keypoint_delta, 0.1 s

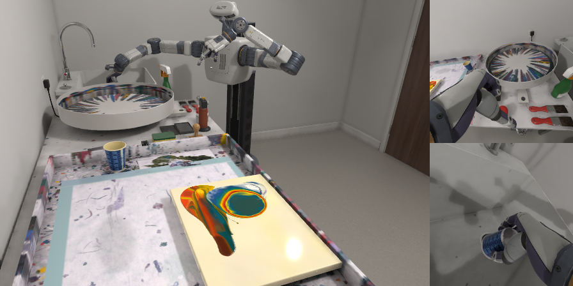R -677 567 2085, 0 100 0, -81 0 58, 52, tips 15 11 124, 21 76 126, 4 80 125, -13 75 122, -28 90 109. L -39 275 1558, -33 90 29, 78 8 62, 34, tips 15 12 123, 20 -38 68, 6 -37 69, -13 -107 122, -19 -35 59. Base. Camera 1366, 0 42 91, 100 -1 0

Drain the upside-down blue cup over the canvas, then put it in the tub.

R500554500488500509512500491t500504500i500497500m500499500r500500500l500500500 L500500500503501502496500497t500500500i500501501m500500500l500500500 B500500500
